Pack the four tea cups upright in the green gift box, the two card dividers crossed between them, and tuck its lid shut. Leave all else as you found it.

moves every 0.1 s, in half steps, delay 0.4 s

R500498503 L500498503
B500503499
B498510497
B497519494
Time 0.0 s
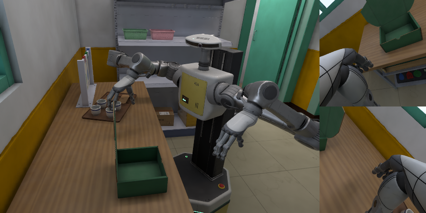C525 R460615497500600500417500444104t509490633i525612635m507613635r489613631e437578589 L569615413500600500583500556104t509510633i525388635m506387635r489387631e663613439

B495528491
B494537488
B493545485
B492552483
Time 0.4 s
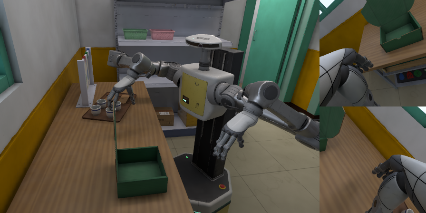C525 R461615497500600500416500445104t509490633i525612635m507613635r489613631e438578588 L570614411500600500583500555104t509510633i525388635m506387635r489387631e664613438

B491558482
B490562481
B490565479
B490567478
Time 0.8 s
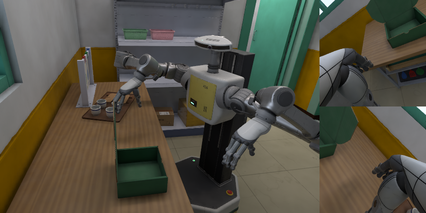C525 R470615488500600500414500448104t509490633i525612635m507613635r489613631e449578581 L575615398500600500586500552104t509510633i525388635m506387635r489387631e669613423

B490567479
B490565480
B491562480
B491558481
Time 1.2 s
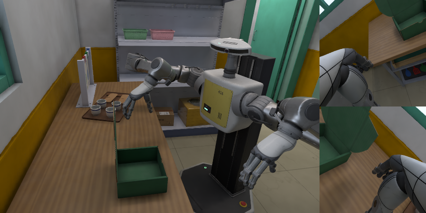C525 R485615474500600500411500454104t509490633i525612635m507613635r489613631e468578569 L584615378500600500589500546104t509510633i525388635m506387635r489387631e679613398

B492552483
B493546485
B494539487
B495531490
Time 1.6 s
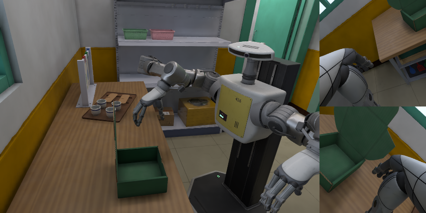C525 R498615459500600500409500459104t509490633i525612635m507613635r489613631e488578555 L591615357500600500591500541104t509510633i525388635m506387635r489387631e687613370

B496521493
B498511497
hold
hold
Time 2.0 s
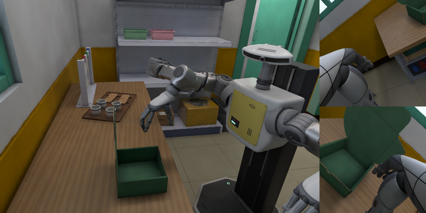C525 R506615448500600500407500463104t509490633i525612635m507613635r489613631e501578544 L594615342500600500593500537104t509510633i525388635m506387635r489387631e691613350

hold
hold
hold
hold
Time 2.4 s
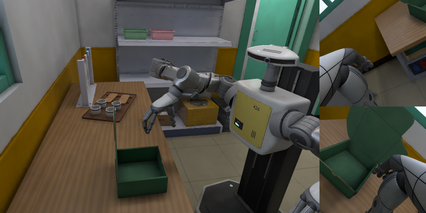C525 R507615446500600500407500464104t509490633i525612635m507613635r489613631e505578540 L595615339500600500593500536104t509510633i525388635m506387635r489387631e692613344

hold
hold
Le482518494
Le464546487
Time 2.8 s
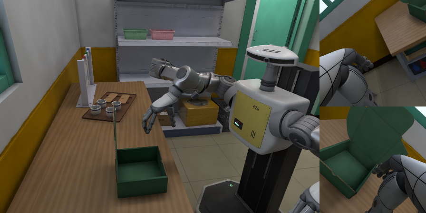C525 R508615446500600500407500464104t509490633i525612635m507613635r489613631e505578540 L595615339500600500593500536104t509510633i525388635m506387635r489387631e693613345

L502498501e453556486
Le443556486
Le441554487
Le437552489
